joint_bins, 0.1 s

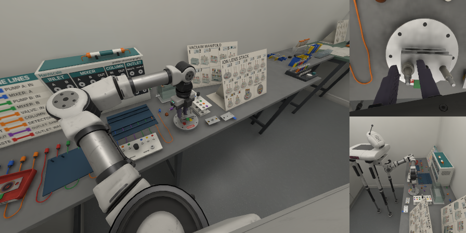R joints -35 106 84 111 73 90 -100, 655 -172 82, 0 0 -100, 40 -92 0, 28. Torso joints 612. Base. Camera 248 -21 505, 67 -18 -71, -26 -96 0

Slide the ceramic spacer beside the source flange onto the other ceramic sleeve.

128 129 127 127 127 129 128 66 128 128 128 128
